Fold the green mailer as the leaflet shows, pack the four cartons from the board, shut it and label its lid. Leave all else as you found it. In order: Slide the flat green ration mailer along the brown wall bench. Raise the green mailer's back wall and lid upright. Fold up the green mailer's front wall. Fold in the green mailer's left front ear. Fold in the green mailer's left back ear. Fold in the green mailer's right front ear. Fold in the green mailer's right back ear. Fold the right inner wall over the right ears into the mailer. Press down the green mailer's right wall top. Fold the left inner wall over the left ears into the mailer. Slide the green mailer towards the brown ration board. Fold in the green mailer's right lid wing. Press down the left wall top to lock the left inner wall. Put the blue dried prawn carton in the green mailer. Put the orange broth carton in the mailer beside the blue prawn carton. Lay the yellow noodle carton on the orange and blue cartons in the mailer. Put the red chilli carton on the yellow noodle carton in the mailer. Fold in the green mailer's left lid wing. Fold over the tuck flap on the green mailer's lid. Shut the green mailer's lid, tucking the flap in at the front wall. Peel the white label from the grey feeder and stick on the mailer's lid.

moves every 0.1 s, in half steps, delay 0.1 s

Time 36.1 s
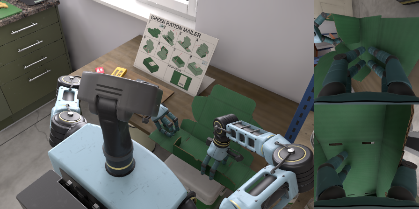C542 R558733416494600494437492423082t519451631i519549631m481549631r481452631e586647354 L520732466563561452450579536004t519510631i519490631m481490631r481510631e425672455

L563500620502454500500
L586500598500456500500
L596500542500468500500
Rt500501500 L586500482502484500500
L539500439502502502500
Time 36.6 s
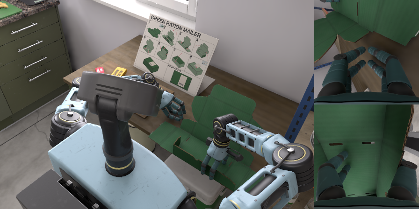C542 R558733416495600494437492423081t519451631i519549631m481548631r481451631e586647354 L533732485573561469443579522004t519510631i519490631m481490631r481510631e438674456

Ri500499501m500497501 L487500419502518500500e464486504
L456500412500532500500
L451500408500540500500
Rr500499500 L463502405500540500500i500501500
R502516498 L475500405500534500500
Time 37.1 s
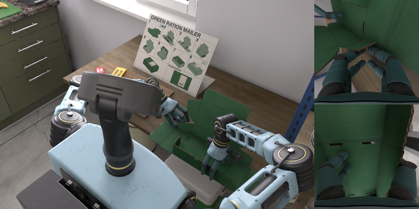C542 R558733416495600494437492423082t519451631i519549631m481548631r481450631e586647354 L531732469567562459447579532004t519510631i519490631m481490631r481510631e430672456

Rt499500500 L493500406498524500500
Rm500498501 L511500413
Ri500498500 L535500426
L550500442i500499501
Rt500501501r500500501 L552502459
